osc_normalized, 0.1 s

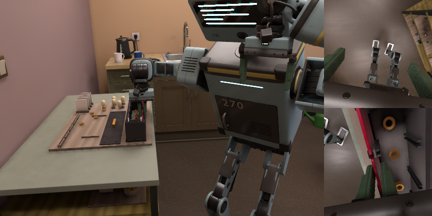R 286 -419 90, 0 0 -100, 68 -73 0, 12. L 401 161 353, 0 0 -100, 0 -100 0, 110. Base. Camera 1127 390 546, -73 -60 -34, -63 78 -3

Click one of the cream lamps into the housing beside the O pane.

[0.002, -0.002, 0.029, 0.000, 0.000, 0.000, 0.68, 0.000, 0.000, 0.000, 0.000, 0.000, 0.000, -1.00, 0.000, 0.000, 0.000]
